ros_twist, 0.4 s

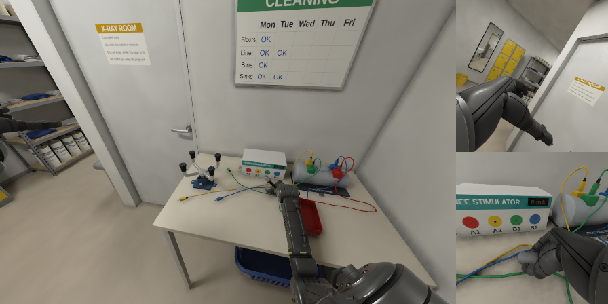R 514 -488 19, 55 17 -82, 30 -95 0, 10, tips 13 25 105, 12 57 105, 6 37 55, -8 34 50, -18 34 45. L 579 175 493, 86 -48 -18, -51 -83 -23, 81, tips 13 10 103, 18 -89 104, 3 -89 105, -11 -90 102, -24 -88 86. Base. Head -28 33. Camera 132 -42 604, 74 -39 -55, -47 -88 0

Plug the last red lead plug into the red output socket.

right_twist: {linear: {x: -0.015, y: 0.046, z: 0.069}, angular: {x: -0.54, y: 0.19, z: 0.52}}
right_gripper: {position: 0.000}
right_thumb: {thumb_x: 0.000, thumb_y: 0.000, thumb_z: 0.000}
right_index: {index_x: 0.000, index_y: 0.000, index_z: 0.000}
right_middle: {middle_x: 0.000, middle_y: 0.000, middle_z: 0.000}
right_ring: {ring_x: 0.000, ring_y: 0.002, ring_z: -0.002}
right_little: {little_x: 0.000, little_y: 0.000, little_z: 0.000}
left_twist: {linear: {x: 0.000, y: 0.000, z: 0.000}, angular: {x: 0.00, y: 0.00, z: 0.00}}
left_gripper: {position: 0.081}
left_thumb: {thumb_x: 0.000, thumb_y: 0.000, thumb_z: 0.000}
left_index: {index_x: 0.000, index_y: 0.000, index_z: 0.000}
left_middle: {middle_x: 0.000, middle_y: 0.000, middle_z: 0.000}
left_ring: {ring_x: 0.000, ring_y: 0.000, ring_z: 0.000}
left_little: {little_x: 0.000, little_y: 0.000, little_z: 0.000}
cmd_vel: {linear: {x: 0.000, y: 0.000}, angular: {z: 0.000}}
head: {pan: 0.00, tilt: 0.00}
